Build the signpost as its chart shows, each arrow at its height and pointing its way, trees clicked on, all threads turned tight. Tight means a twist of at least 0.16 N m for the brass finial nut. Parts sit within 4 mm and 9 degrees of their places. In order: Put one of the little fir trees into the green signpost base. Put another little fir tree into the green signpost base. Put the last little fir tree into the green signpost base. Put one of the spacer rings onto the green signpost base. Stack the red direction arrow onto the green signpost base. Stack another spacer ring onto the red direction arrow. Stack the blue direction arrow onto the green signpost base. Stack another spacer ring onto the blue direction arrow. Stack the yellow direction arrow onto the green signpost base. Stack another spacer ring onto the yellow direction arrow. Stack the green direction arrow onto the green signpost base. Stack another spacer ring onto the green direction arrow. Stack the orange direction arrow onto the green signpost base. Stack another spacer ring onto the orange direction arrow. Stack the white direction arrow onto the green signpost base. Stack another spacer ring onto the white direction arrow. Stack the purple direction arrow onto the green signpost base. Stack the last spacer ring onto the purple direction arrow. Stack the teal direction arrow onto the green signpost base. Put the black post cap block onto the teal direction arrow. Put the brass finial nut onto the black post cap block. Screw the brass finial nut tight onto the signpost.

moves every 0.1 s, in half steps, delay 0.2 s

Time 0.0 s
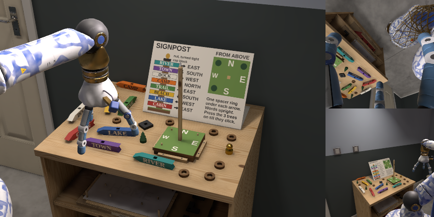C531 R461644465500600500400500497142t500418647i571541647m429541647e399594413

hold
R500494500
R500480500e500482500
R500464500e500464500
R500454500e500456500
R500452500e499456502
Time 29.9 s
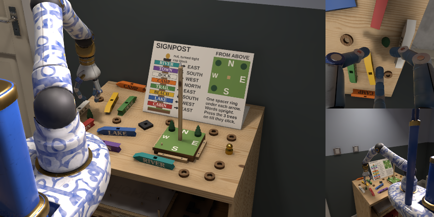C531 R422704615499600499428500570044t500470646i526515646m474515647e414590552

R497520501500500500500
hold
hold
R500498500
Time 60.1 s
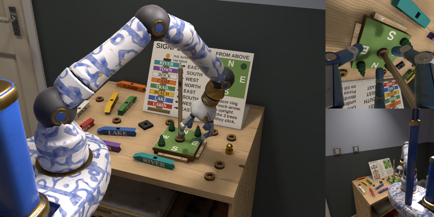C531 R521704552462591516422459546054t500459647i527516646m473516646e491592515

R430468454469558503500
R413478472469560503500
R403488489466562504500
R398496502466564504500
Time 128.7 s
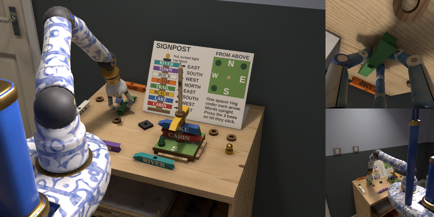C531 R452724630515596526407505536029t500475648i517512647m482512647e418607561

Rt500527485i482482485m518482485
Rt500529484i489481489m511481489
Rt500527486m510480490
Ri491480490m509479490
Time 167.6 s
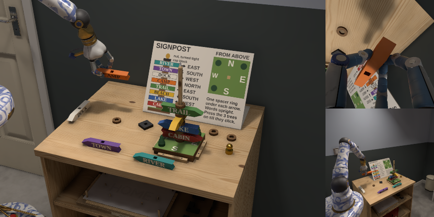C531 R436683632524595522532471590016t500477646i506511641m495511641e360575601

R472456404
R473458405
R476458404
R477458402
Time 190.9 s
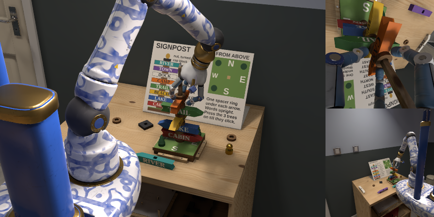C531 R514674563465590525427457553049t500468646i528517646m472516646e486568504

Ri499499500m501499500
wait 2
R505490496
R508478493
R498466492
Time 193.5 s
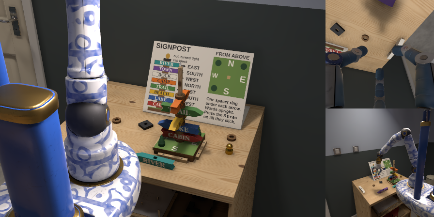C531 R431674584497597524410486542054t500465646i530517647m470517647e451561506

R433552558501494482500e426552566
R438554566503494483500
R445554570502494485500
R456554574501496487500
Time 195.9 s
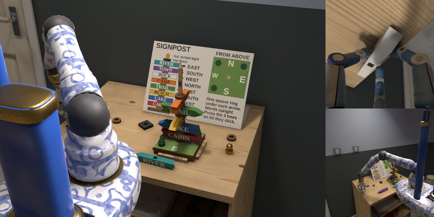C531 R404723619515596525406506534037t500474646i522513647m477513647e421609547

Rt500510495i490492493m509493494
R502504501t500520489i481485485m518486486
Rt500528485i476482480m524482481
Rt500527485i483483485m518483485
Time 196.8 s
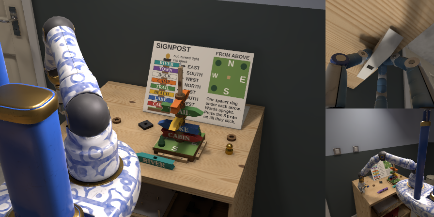C531 R404724619515596525406506534016t500476646i505510641m493510641e421610548

R503464499m506481491
R513438493500502500500i496480493m505480492
R523416488500504500500
R535408483498514503500t500527485i498480493m504480492
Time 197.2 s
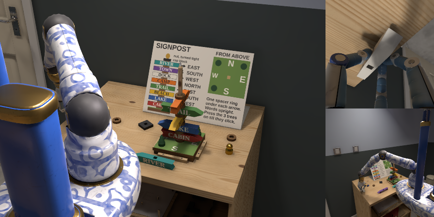C531 R404720619515596525406506534015t500476646i505510641m493510641e421607547

R545410482495526504500
R553412479495534504500i500479493m502480492
R556416474495536504500
R560418472495536504500t500529484i501479494m501479493
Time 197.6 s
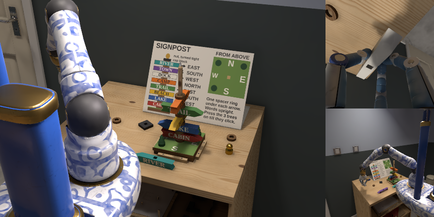C531 R411702615515596522410504544015t500475646i506509642m493509642e428593541

R563420474495538504500
R563424474494538503500
R567424471495536502500
R570426470495536502500i501480494m500480493
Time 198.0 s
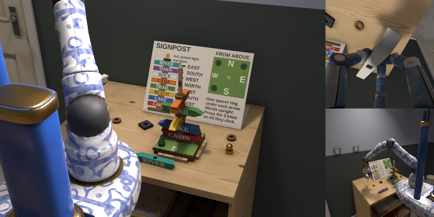C531 R424684610517597516425502566015t500475646i506508642m493508642e435580533

R571430469495538502500
R570432470496538500500
R572432470497538498500
R576436467497536498500
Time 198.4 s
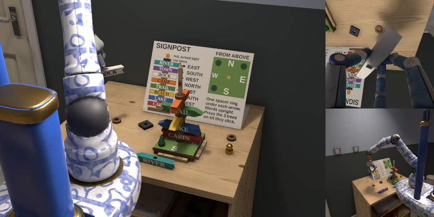C531 R439668603518598508446503584015t500475646i506508642m493508642e441572525

R580440467497536498500
R580442467497538498500
R580444467497538496500t500530483i502480495m499480494
R585448467497538496500
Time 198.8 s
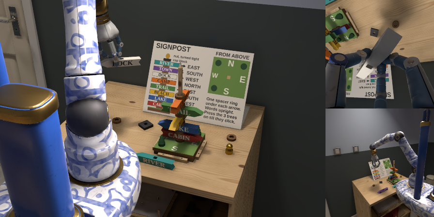C531 R455654596520598501470505595015t500475646i506508642m493508642e446567518

R585452467496536495500
R586454466497536494500
R586454466497536494500
R589458465497536494500
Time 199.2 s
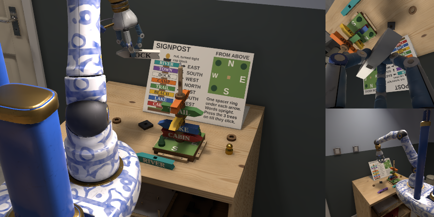C531 R473642588521598493498507600015t500475646i506509642m493508642e451564513

R589466465498534492500
R586474466499530493500
R578480468498524495500
R559494476498514495500
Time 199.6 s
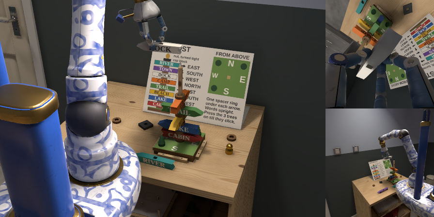C531 R492633581523596486525508596015t500475646i506509642m493508642e455563511

R538504485499504497500
R518504492
R505502498
hold
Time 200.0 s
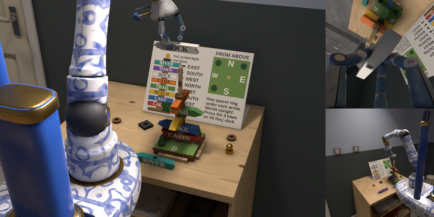C531 R506632575523596483536508593015t500475646i506509642m493508642e459563511

hold
hold
hold
R501506487501500498500
R500514472503500499500
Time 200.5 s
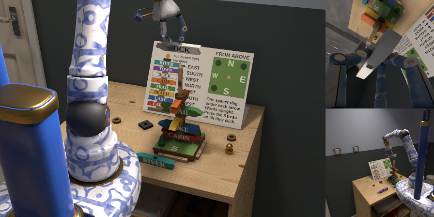C531 R507632575524596483536508593015t500475646i506509642m493508642e459563511

R500518468
R500522472503500499500
R500528484
R499530493
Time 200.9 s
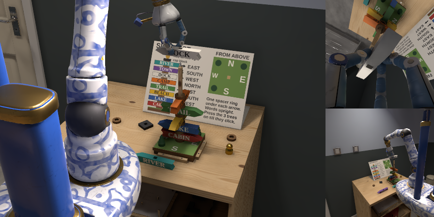C531 R507635570524596484536506593015t500475646i506509642m493508642e458561507

R501532498
R500538500
R500544500
R500552500
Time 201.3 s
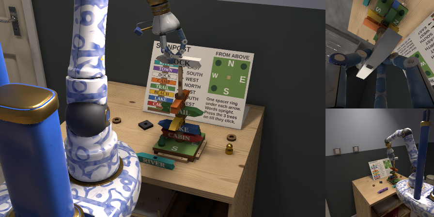C531 R507641568525596485536505593015t500475646i506509642m493508642e458561506

R500566500
R500576500
R498574499
R498562499t500524488i500487496m501487496
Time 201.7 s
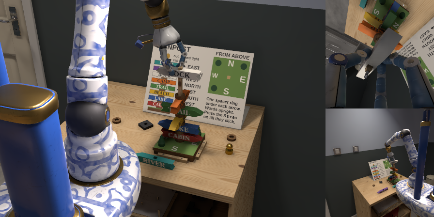C531 R507654568524596485537506593015t500475646i506509642m493509642e458563510

R500544500t500508497i500496499m501496499e495510520
R500528500t500499500i501500500m499500500
Rt500499500i501500500m499500500
Rt500499500i502501500m498501500
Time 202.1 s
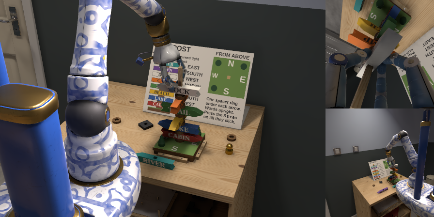C531 R507668568525596485537506593016t500475646i506509642m493509642e459566516

R500500500t500499500i503501500m497501500
Rt500495499i509503501m491503501
Rt500487500i520508503m481508503
Rt500489500i519507503m482507503
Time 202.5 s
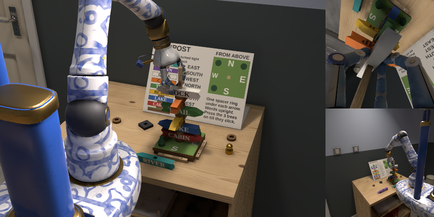C531 R507669568525596485537505593021t500472647i508510642m491510642e459566516

Rt500495501i514505503m487505503
Rt500502500m493502501
R500496500t500504500i504501501m496501501
R495484502
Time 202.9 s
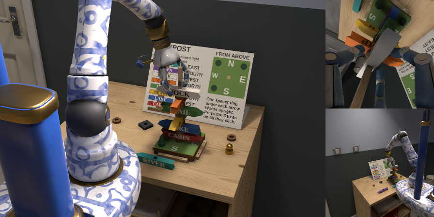C531 R507669568525596485537505593053t500460646i527517646m473517646e459566516

R490472506t500501500
R488462516
R494460531
R512470553
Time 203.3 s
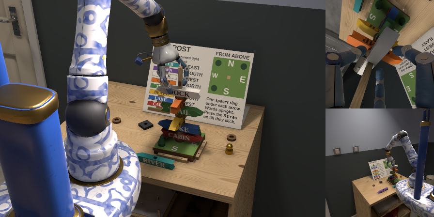C531 R506666569525596485537505593055t500464647i531518646m469518646e458565515

R535482568502502501500
R557494571505510503500
R570504563510516506500
R578516541512518507500
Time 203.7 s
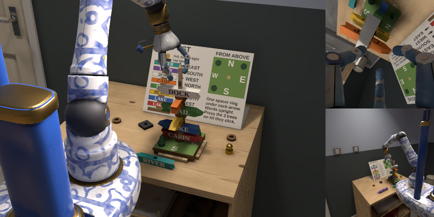C531 R508659579524596485537505593055t500464647i531518646m469518647e460569520

R582526517510518506500
R585540493510520506500
R583554478511522509500
R578566471513522510500
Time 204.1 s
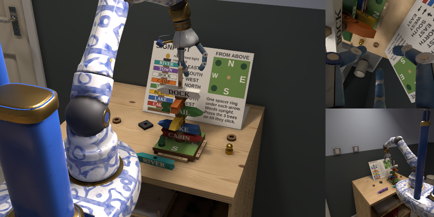C531 R524662589517598488549502587055t500464647i531518646m469518647e471579530

R571574467511524509500
R564580465511524509500
R559584464510524510500
R555586467508522509500
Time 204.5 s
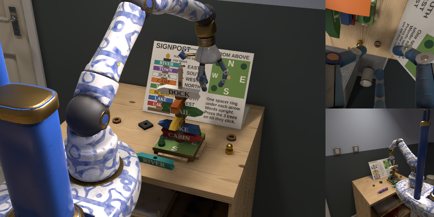C531 R541676584509599494563499577055t500464647i531518646m469518647e484586531

R552586469507520508500
R542588473506514506500
R535586478503508502500
R521570487502504501500
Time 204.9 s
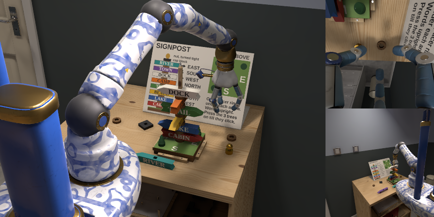C531 R553696577500600499576501565055t500464647i531518646m469518647e497596531

R506544497
R501520498
hold
R500500500
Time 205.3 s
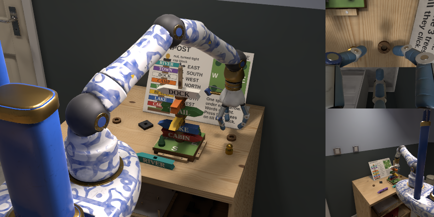C531 R558711574498600500578501562055t500464647i531518646m469518647e503605532

hold
hold
hold
R500514500
R500528500
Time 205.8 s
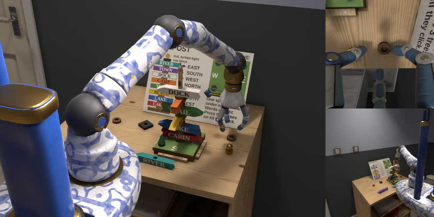C531 R558711574499600500578501562055t500464647i531518646m469518647e503606532

R500540500
R499546497
R501542498
R500534500t500503500i498499500m502499500
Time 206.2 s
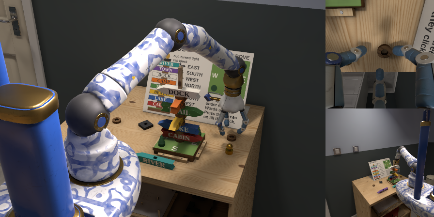C531 R558717574498600500578501562055t500464647i531518646m469518647e504609533

R499522502t500508500i493496500m507496500
R500514500t500512500i490494500m510494500
Rt500506500i496497500m504497500
Rt500504499i495497499m505497499
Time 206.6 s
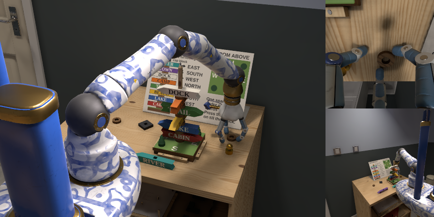C531 R558725574499600500578501562050t500467647i529517646m471517647e506614534

Rt500504498i492496497m508495497
Rt500506497i489494495m511494495
Ri490495496
Rt500505499i489496496m511496496
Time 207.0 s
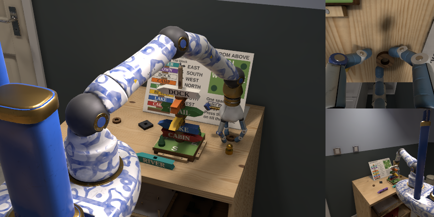C531 R558725573499600500578501562037t500476646i524513646m476513646e506615534

hold
Rt500502500
hold
hold
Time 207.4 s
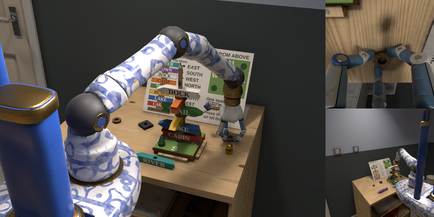C531 R558725573499600500578501562029t500481644i523510645m477509645e506615534

R498482499
R498460499
R496430500500498500500
R492406498500496500500
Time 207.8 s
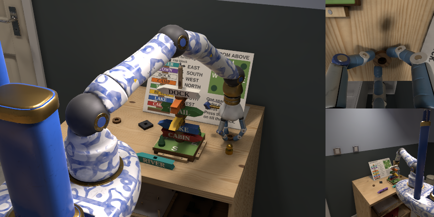C531 R558723573499600500578501562029t500481644i523510645m477509645e506613534

R487392495500494500500
R484388496500494500500
R480390495500492500500
R476392493500492500500
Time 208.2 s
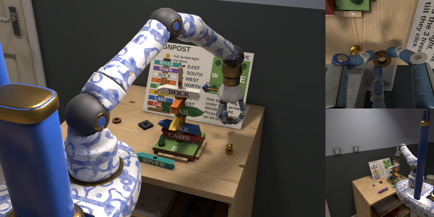C531 R556702573499600501576500565029t500481644i523510645m477509645e501600530

R472390493500492500500
R468392491500490500500
R464392491500490500500m511499497
R462396490500492500500
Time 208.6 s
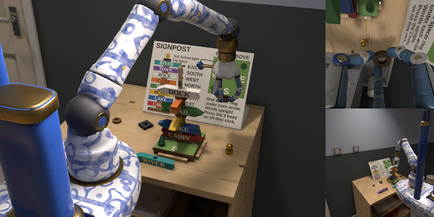C531 R550678572501600502572498570029t500481644i523510645m477509645e493585524

R458398488500492500500
R453398490500492500500
R447402488500492500500
R442408485500490500500m511498496
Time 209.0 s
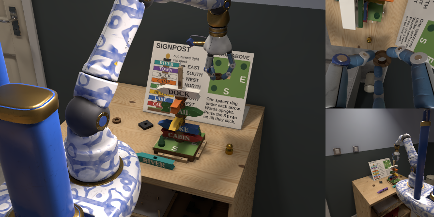C531 R542655569501600504567496575029t500481644i523510645m478509645e483573515

R431416484497490501500
R421424481497492501500
R415444480500494500500i489498497
R416466478500494500500
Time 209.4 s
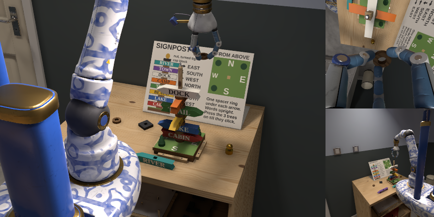C531 R528636566502600504561496579029t500481644i523510645m478509645e473563506

R435490484
R457504492
R480506495
hold
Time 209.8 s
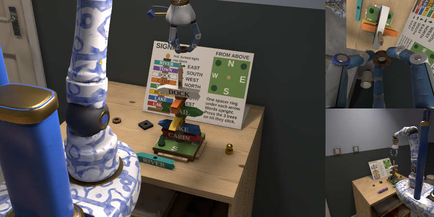C531 R512630562503600504558495581029t500481644i523510646m478509645e463558494

hold
R500500500499500502500
hold
R500502500
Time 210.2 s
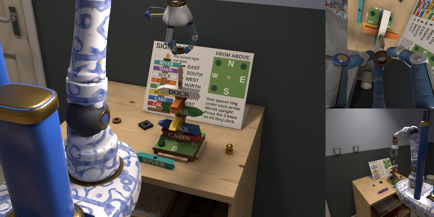C531 R510631562502600504558496581029t500481644i523510646m478509645e462557493

R503510504503500499500
R503518506
R503526506503500499500
R503534504
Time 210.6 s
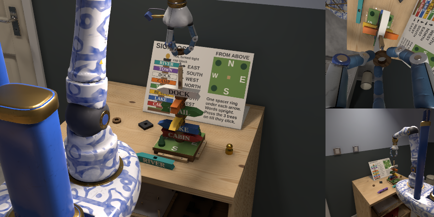C531 R510632562502600504558495581029t500481644i523510646m478509645e462557493

R502538501
R500538500
R500538500
R500538500503500499500
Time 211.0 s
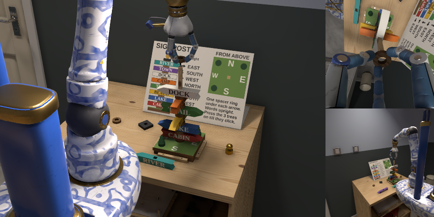C531 R511640563502600505558495581029t500481644i523510646m478509645e463558495

R499540497507500495500
R497544496515500490500
R497548496522500485500
R497550496527500481500
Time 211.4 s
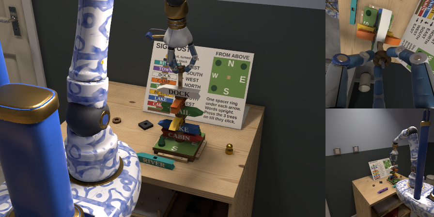C531 R511649563505599509558490581029t500481644i523510646m478509645e463558496

R497548496525500480500
R497546496523500483500i491498498m508499498
R497538496514500492500t500501500i497499499m503500499
R499528497t500499500i501500500m499500500
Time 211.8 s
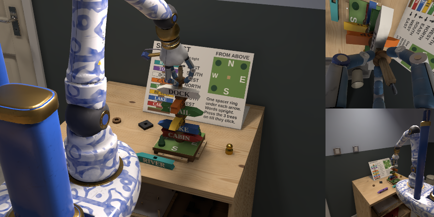C531 R511660563518595526556468577029t500481644i523510646m478509645e460556490

R500514500501500498500t500498500i501500500m499501500
Rt500497500i502501500m499501500
Rt500497500i502502500m498502500
R500502500t500493501i505504500m495504500
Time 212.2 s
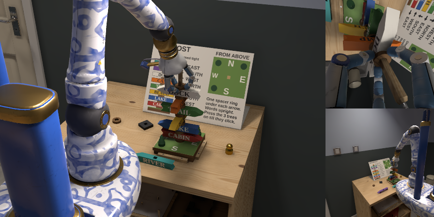C531 R511665562521593530555463575032t500480644i524510646m476509645e460556490

Rt500491502i506506501m494506501
Rt500491502i506507501m493507501
Ri503504500m498504501
Rt500497501i499501500m501501501
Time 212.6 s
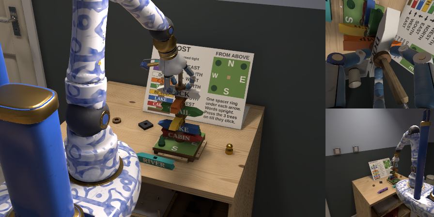C531 R511665562521593530555463575045t500472645i529515646m472514646e460556490

R498498499i498499500
R492490491t500499500
R480480479
R459478470
